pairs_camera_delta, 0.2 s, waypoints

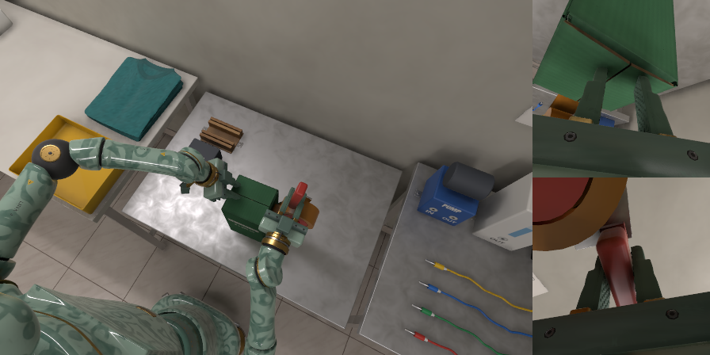R 80 46 826, 40 -84 37, -91 -41 6, 22. L -92 40 978, 52 34 78, -2 -91 41, 29. Base. Camera 1887, -2 -40 -91

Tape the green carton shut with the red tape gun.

R: position x=-2 y=-10 z=-19 rotation rx=+0.9 ry=-1.6 rz=+0.4 grip=-21 | L: position x=+0 y=+1 z=+1 rotation rx=-0.1 ry=+0.0 rz=+0.0 grip=-1 | base forward=+0 left=+0 turn_left=+0.0
